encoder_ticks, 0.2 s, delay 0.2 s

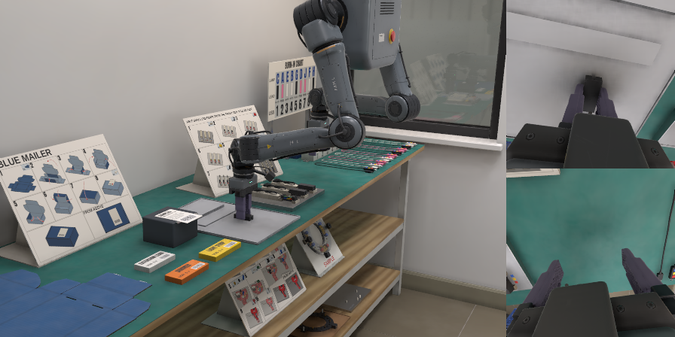R joints -30 -8 14 125 -3 -95 -13, 251 -300 911, 0 0 -100, 0 -100 0, 94. L joints -27 4 16 107 -56 -77 41, 239 303 822, 0 0 -100, -1 -100 0, 23. Torso joints 587. Base. Camera -739 2018 1476, 47 -85 -25, -87 -49 1
1712,1955,2202,3472,2015,972,1902,94,1746,2092,2235,3270,1416,1168,2514,23,587,0,0,2048

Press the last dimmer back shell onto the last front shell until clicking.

1712,1955,2204,3472,2015,971,1900,94,1755,2003,2303,3322,1341,1102,2496,0,587,0,0,2048
